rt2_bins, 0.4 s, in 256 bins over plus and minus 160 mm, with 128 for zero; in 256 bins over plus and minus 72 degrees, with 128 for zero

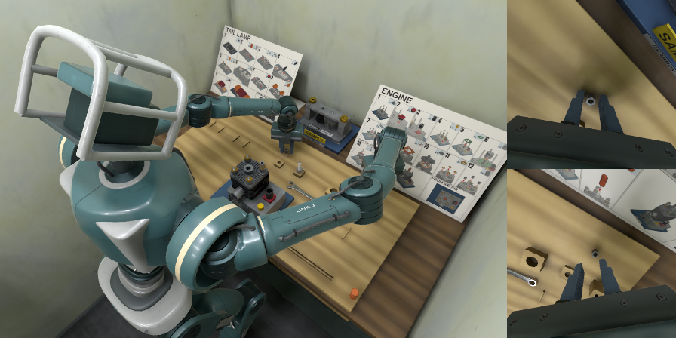R 606 -331 83, -1 0 -100, 66 -75 -1, 27. L 594 19 30, 0 0 -100, 49 -87 0, 26. Base. Camera -92 -494 947, 45 46 -77, 66 -75 -7

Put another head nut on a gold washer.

0 131 123 120 128 128 131 192 128 128 128 128 128 128 195 128 128 128
